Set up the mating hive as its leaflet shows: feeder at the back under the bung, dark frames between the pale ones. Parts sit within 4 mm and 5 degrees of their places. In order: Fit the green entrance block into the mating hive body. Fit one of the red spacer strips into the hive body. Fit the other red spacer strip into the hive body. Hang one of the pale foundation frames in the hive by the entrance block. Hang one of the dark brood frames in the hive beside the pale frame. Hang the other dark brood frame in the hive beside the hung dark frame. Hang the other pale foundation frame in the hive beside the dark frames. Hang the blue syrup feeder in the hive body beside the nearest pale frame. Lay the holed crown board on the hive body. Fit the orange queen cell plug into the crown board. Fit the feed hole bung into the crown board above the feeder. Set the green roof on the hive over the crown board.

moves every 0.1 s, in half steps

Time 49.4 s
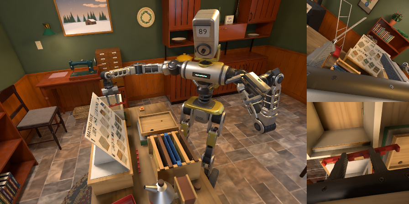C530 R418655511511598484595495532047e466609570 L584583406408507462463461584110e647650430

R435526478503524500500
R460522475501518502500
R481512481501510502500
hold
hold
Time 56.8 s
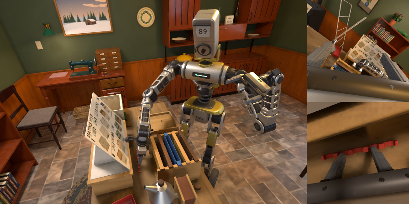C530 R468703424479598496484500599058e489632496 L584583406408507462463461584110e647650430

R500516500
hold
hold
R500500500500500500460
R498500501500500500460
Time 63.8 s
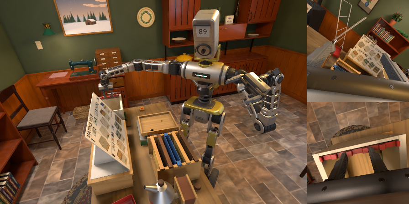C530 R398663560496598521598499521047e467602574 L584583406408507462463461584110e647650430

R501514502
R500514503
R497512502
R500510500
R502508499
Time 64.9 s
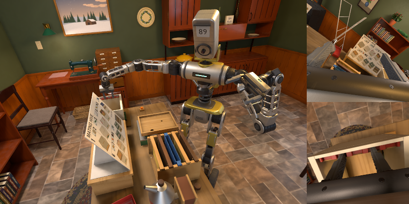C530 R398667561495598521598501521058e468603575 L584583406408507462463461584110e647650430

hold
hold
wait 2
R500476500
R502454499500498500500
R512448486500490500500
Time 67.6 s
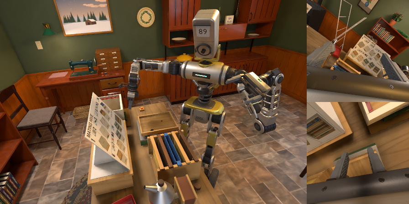C530 R454653496479597493496506600042e467600573 L584583406408507462463461584110e647650430

R556504437500462500500
R556502437500464500500
R557502439500464500496
R557502439502462499500
R557504439503462498500e491486433
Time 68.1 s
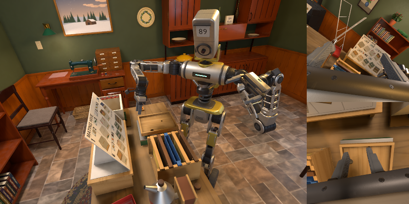C530 R470654479482598488461505592038e463599558 L584583406408507462463461584110e647650430

R557504439505462496500e493488426
R555502440506462498500e496494426
R555504440505462496500e500496426
R555506440505464496497
R556504442508464497500
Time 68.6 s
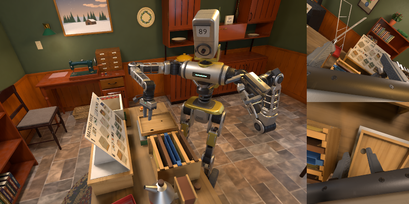C530 R485655462489599489432501573035e462597537 L584583406408507462463461584110e647650430

R555504443508464497500
R555504443508464497500
R555506443508462497500
R555506443508462497500
R555506443508464497500
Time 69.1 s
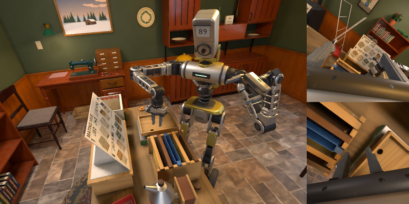C530 R500657447495600494411498545035e468598516 L584583406408507462463461584110e647650430

R555506443506464495500
R555508443505462496500e541500431
R555508443506462498500
R554508441504464499500
R556510442503464498500
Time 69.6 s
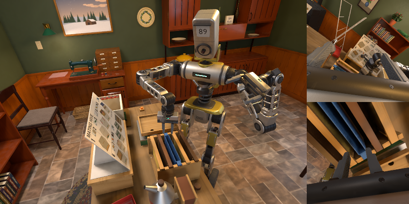C530 R515659431499600499401499511035e480599496 L584583406408507462463461584110e647650430

R555512443502462499500
R552516442502462499500
R547520446499464498500
R537520458499472498500
R524516472498482501500
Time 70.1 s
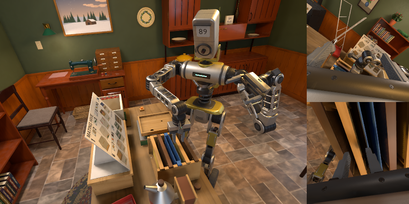C530 R527664417500600501402500480035e495602483 L584583406408507462463461584110e647650430

R512510486498490501500
hold
R500500500
hold
R500502500
R500512503
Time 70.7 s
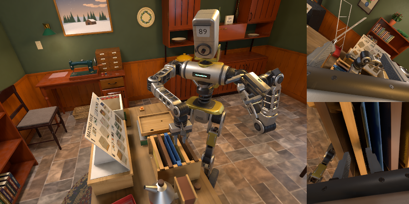C530 R528665416500600500403500478035e497603481 L584583406408507462463461584110e647650430

R501524504
R500528503
R501526502
R500516500
hold
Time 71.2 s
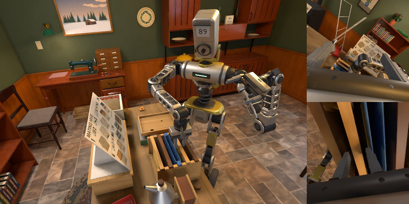C530 R528671417500600500403500478035e497606481 L584583406408507462463461584110e647650430

R500500500
R500500500499500498465
hold
hold
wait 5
R503500500
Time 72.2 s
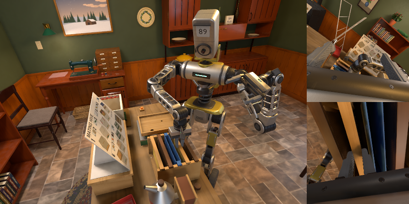C530 R528671417500600499403500478019e497606482 L584583406408507462463461584110e647650430

hold
hold
hold
R500482500
R500462500
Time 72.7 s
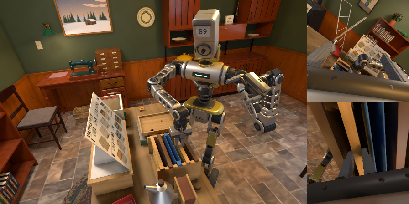C530 R529670417501600499403500478019e497606482 L584583406408507462463461584110e647650430

R498434501
R498414501
R500398500
R500392500
R497396502
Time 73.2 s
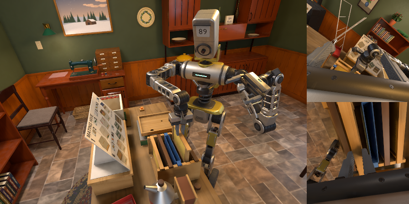C530 R528646417500600499403500478019e496594482 L584583406408507462463461584110e647650430

R490408510
R469430532
R448452558
R434470573
R427480580
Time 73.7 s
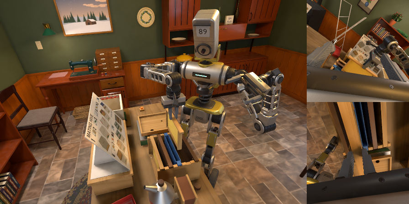C530 R518629428500600499403500478019e486585492 L584583406408507462463461584110e647650430

R426486581
R424488583
R424490583
R425490584
R425492584503502500500
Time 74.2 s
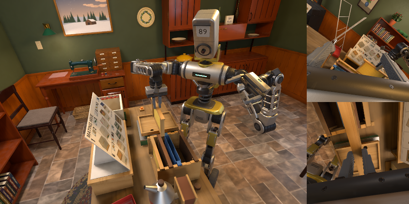C530 R498625451500600499403500478019e469586515 L584583406408507462463461584110e647650430

R426492581e468500592
R426494581e474506593
R424494583e480514591
R424496583e487514591
R424494583
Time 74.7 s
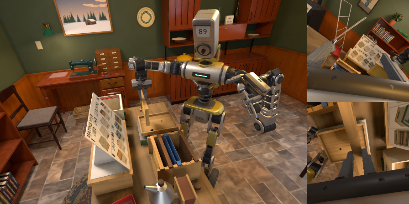C530 R477624473501600500402500479019e463589541 L584583406408507462463461584110e647650430

R426494581
R426496581
R425498584
R425498584
R424498583
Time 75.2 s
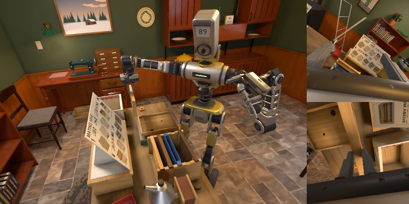C530 R457623496501600500402501479019e464594563 L584583406408507462463461584110e647650430

R426498581
R426500581
R426502581
R424504583
R426506581
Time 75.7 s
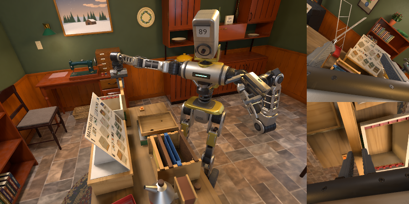C530 R436623518501600500402501479019e468598576 L584583406408507462463461584110e647650430

R427510580
R431514575
R445518560
R462520540
R481512519
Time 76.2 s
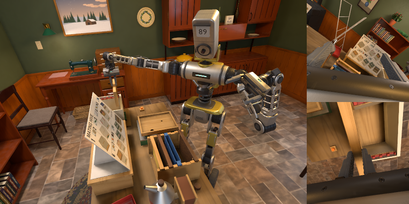C530 R420627536501600500402501479019e470599580 L584583406408507462463461584110e647650430

R495504504
hold
hold
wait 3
R499498498
hold
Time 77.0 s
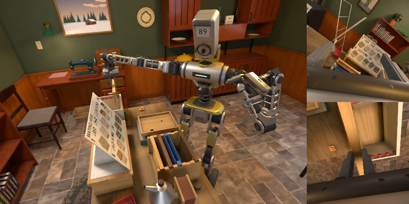C530 R420628537501600500402500479019e470599580 L584583406408507462463461584110e647650430

hold
hold
R502522499
R502546499
R501566502
R501576502498502501500
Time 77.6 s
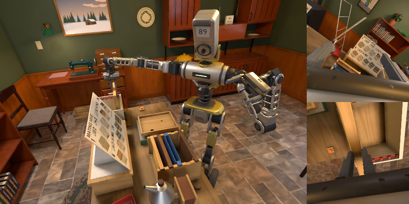C530 R420637537500600500402500479019e472601583 L584583406408507462463461584110e647650430

R500582500
R501580502
R503566500
R504550502
R507540502
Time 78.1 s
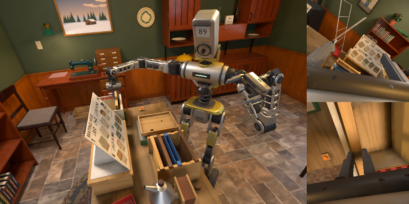C530 R420656537500600500402500479019e474602586 L584583406408507462463461584110e647650430

R506532501
R504518499
hold
R500500500
hold
hold
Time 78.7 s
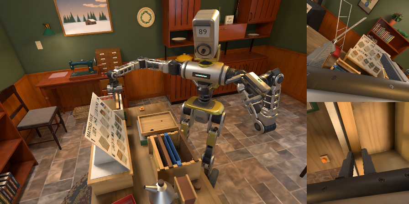C530 R421661537500600499402500479019e474602586 L584583406408507462463461584110e647650430

hold
R501508502
R501516502500498500500
hold
hold
hold
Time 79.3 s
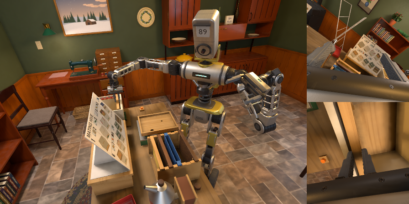C530 R421663537500600500402500479019e474602586 L584583406408507462463461584110e647650430

R500500500500500500510
R500500500500500500504
hold
R500500500
hold
hold
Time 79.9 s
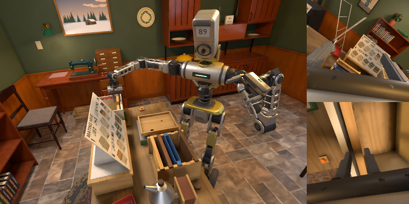C530 R421663537500600500402500479025e474602586 L584583406408507462463461584110e647650430

hold
hold
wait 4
R500476500
R505454496
R522450479
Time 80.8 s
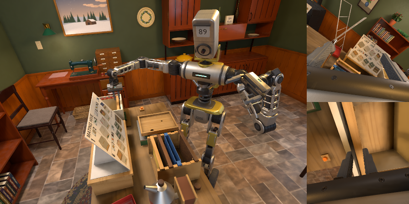C530 R422657536500600499402500479023e474602587 L584583406408507462463461584110e647650430

R542460459
R560472439498500501500
R570484427494500502503
R575494423492500503500
R575498423492500506500
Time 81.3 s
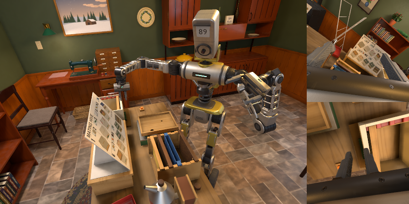C530 R440651518497600496402496479026e474601586 L584583406408507462463461584110e647650430

R576500420490500507500
R576500420487500509500
R574502421487500509500
R574502421487500509503
R576502420486500508500
